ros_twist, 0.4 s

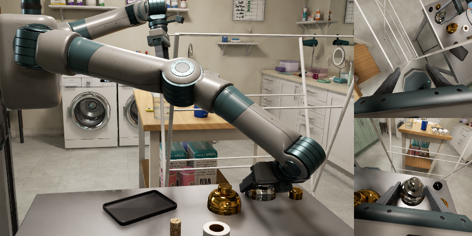R 640 -526 20, 12 79 -60, 99 -15 0, 84. L 497 -94 277, 8 -24 -97, -47 -86 18, 89. Camera 133 -1308 418, 31 92 -22, 95 -32 1

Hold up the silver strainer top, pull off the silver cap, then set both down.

right_twist: {linear: {x: -0.009, y: -0.019, z: 0.031}, angular: {x: 0.00, y: 0.01, z: -0.03}}
right_gripper: {position: 0.075}
left_twist: {linear: {x: -0.099, y: -0.071, z: 0.007}, angular: {x: -0.44, y: -0.16, z: -0.55}}
left_gripper: {position: 0.080}
